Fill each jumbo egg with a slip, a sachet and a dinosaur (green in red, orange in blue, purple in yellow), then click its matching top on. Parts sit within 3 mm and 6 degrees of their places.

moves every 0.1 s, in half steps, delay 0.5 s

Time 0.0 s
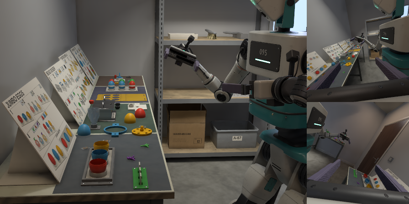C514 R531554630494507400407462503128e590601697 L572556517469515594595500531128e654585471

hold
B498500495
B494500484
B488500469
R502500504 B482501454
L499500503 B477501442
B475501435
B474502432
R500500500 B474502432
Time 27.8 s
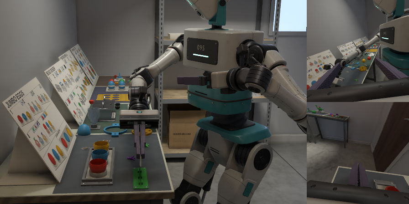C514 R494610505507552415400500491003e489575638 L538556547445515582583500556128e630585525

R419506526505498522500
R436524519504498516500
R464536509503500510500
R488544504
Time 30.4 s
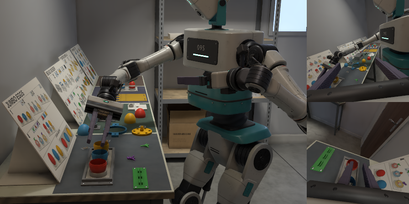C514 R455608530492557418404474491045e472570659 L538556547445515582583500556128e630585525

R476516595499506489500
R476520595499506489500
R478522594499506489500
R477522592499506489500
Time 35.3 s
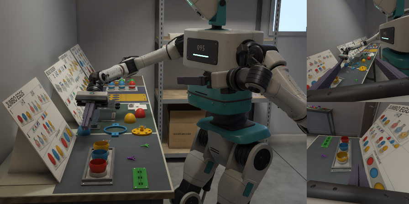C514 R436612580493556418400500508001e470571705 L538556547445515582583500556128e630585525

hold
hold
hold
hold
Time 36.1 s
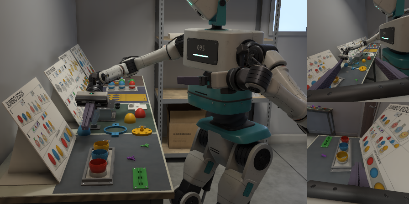C514 R436612580493556418400500508001e470571704 L538556547445515582583500556128e630585525

R512498485500506500500
R529496465503510501500
R545496448503512501500
R552496440500516500500
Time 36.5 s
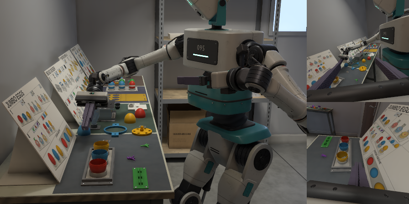C514 R436612580493556418400500508001e470571704 L538556547445515582583500556128e630585525

R557496435500516500500
R552500440500516500500
R535516455500514500500
R522534473500508500500
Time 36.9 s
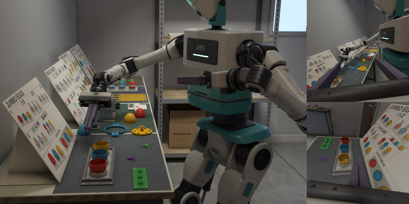C514 R441612574489557419401500513001e469571702 L538556547445515582583500556128e630585525

R508538489
R504534498500502500514
R501520502
R500506500
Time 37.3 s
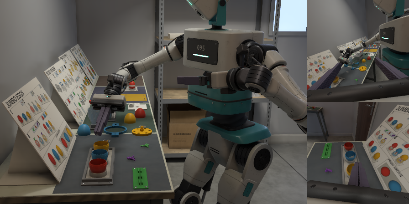C514 R451612562482557420403500522001e470576691 L538556547445515582583500556128e630585525

hold
hold
hold
hold
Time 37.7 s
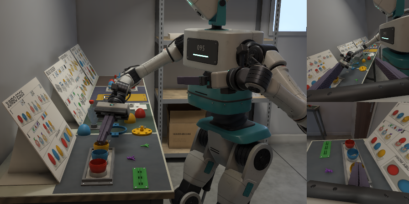C514 R455620559479558421403501526001e473582687 L538556547445515582583500556128e630585525

hold
hold
hold
hold
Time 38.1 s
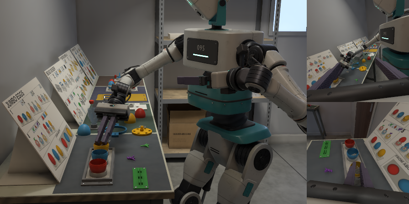C514 R454620559479557421403500526015e473582687 L538556547445515582583500556128e630585525

hold
hold
Re517526498
Re531546495
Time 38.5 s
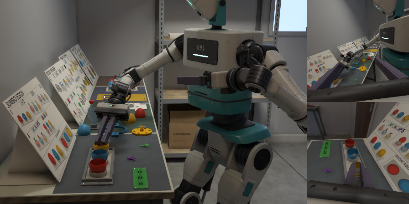C514 R454620559479557421403500526015e473582687 L538556547445515582583500556128e630585525

Re535548494
Re538546490
Re540546486
Re543546483
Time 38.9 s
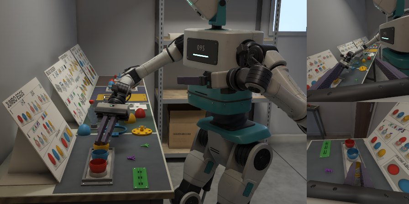C514 R454620559479557421403500526015e473582687 L538556547445515582583500556128e630585525

Re538536483
hold
hold
R498500501
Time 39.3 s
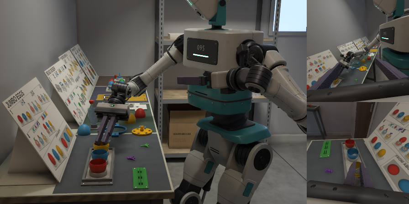C514 R455620559479558421403500526015e480592685 L538556547445515582583500556128e630585525

hold
hold
R500476500 L489514523496500497460
R497452504 L480532548494500496460
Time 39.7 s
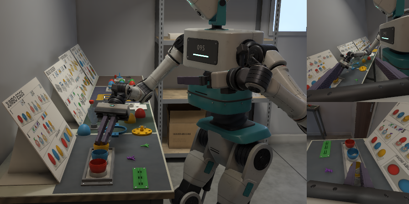C514 R454620559479557421403500526015e488599682 L538556547445515582583500556128e630585525

R487444522499504498500 L472544568493500495460
R477446543497506495500 L467552580490500494500
R465458567497510490500 L463556586487500493500
R456470585496512488500 L463558586489500492460
R455478592496512488500 L463558586489500492461
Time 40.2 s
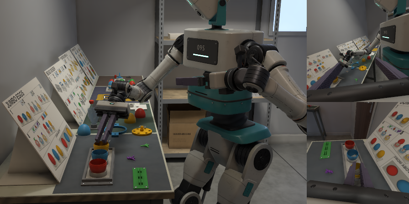C514 R454616559479557421403500526015e487599682 L536559551445517582583500556128e630585525

R459480595495512491500 L463556586487500493500
R462482598497510495500 L462556584487500493500
R465484599499510498500e512482581 L462556584489498492500
R468484599500510500500e519478582 L462556584489498492500
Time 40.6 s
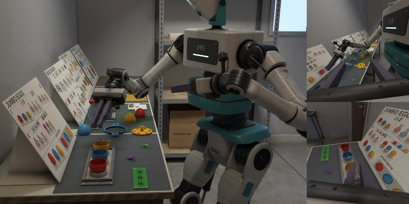C514 R448606571477557421406506532015e483596689 L528570568447526580583501555079e630588527

R473486601501508502500e522468588 L464556583487500491500
R478486603502506504500e527458592 L462556584487500491500
R484490605503506505500 L462558584487500493500
R491490606505504509500 L462558584487498493500
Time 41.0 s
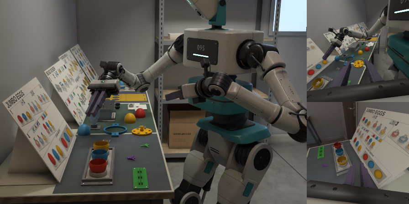C514 R439601592473556422409512540015e484592707 L520583588449536578584500555050e623591527

R498492602507502510500 L462558584489498492500e425542556
R502496580507502510500 L464556583489500492500e426538562
R502498553505500506500 L465556581487500493500
R500500527504500503500 L472546564490500494500
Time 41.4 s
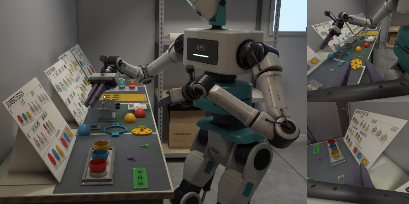C514 R434598615467556424412510546015e489585726 L512595607452545575584500554050e609597530

L480532544493498495500
L490518521
L498506505497500499500
hold
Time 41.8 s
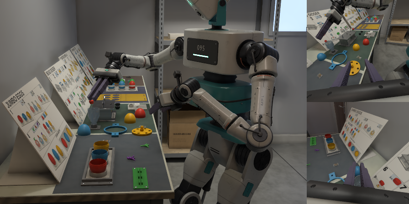C514 R434596635461557427412501548015e498571746 L504608626454554571584500554050e593606541

L499500498
L496502502
L486516516500496500500
L477530534500492500500
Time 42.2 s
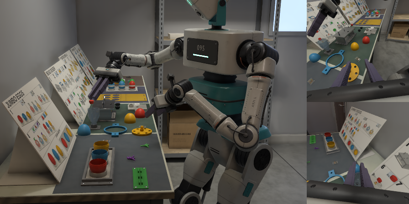C514 R433596637461557428412500548015e500569748 L500613634455558568584500555050e584609549

L471540544500490500500
L466544549500490500500
L467544546500492500500
L471538540
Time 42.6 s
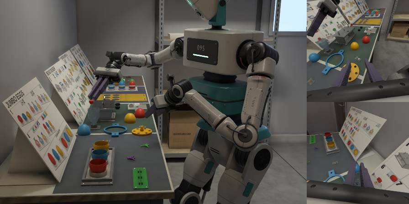C514 R433596637461557428412500548015e500569748 L500614634455559568584500555050e584609549

L475530531500496500500
L482524522
L491518513
L496512506
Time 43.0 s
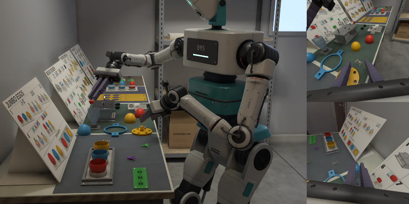C514 R433596637461557428412500548015e500569748 L493623644451559565580500560050e582613559

hold
hold
L499500498500500500460
L499500498500500500460
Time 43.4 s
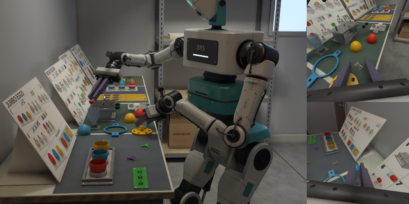C514 R433596637461557428412500548015e500569748 L488629651450559564578500562050e579614566

L500500500500500500460
hold
L500500500500500500466
hold
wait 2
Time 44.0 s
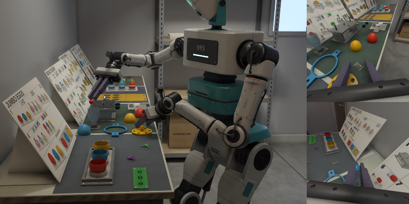C514 R433596637461557428412500548015e500569748 L488631651450559564578500562050e580614566

L500496500
L500480500
L500460500
L503440496
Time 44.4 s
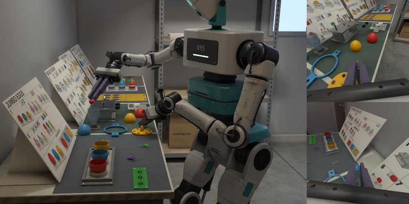C514 R433596637461557428412500548015e500569748 L488631651450559564578500562007e580614566

L505430493
L507440492
L505456493
L503476496
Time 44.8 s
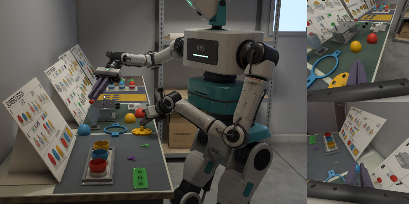C514 R433596637461557428412500548015e500569748 L488629651450559564578500562001e579614566

hold
hold
hold
hold
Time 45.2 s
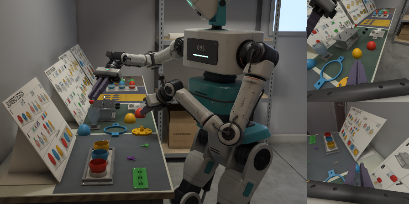C514 R433596637461557428412500548015e500569748 L489615650450559563578500562001e574612566

hold
hold
hold
hold
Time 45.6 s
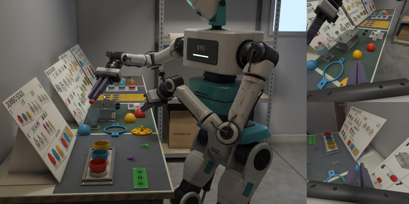C514 R433596637461557428412500548015e500569748 L489612649450559564578500562001e573611565

hold
hold
hold
L490500471501494502500e510502493
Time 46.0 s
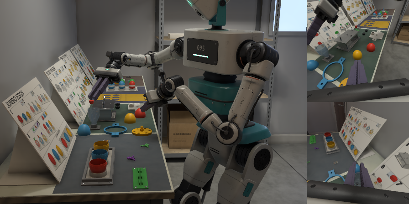C514 R433596637461557428412500548015e500569748 L489612649450559564579500562001e573611565

L479500441501488502500e516500478
L473498415500486500500e519496466
L467498400498482501500
L464498395498480501500
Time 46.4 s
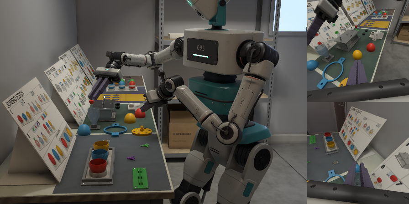C514 R433596637461557428412500548015e500569748 L489612649450559564579500562001e573611565

L464498393500480500500
L465500392500482500500
L465500392501482502500
L464498393499480503500
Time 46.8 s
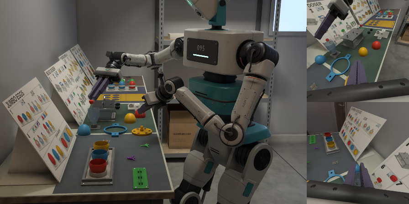C514 R433596637461557428412500548015e500569748 L486612638446558561574500567001e575611561

L465498392498480501500
L465500392500480500500
L465500392500480500500e506490481
L465498392498480501500
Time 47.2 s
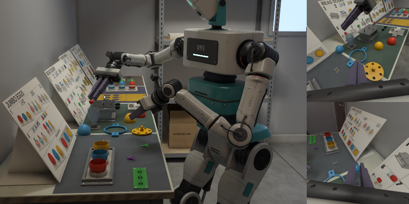C514 R433596637461557428412500548015e500569748 L478612614438558553565500576001e579608551

L466498394498480501500
L465498392498480501500
L465498392498480501500
L467500391498480501500
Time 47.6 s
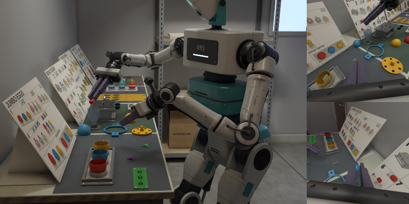C514 R433596637461557428412500548015e500569748 L470611590431558544553499585001e582605543

L469502395500480500500
L474516414501482502500
L482532442498486501500
L491540469
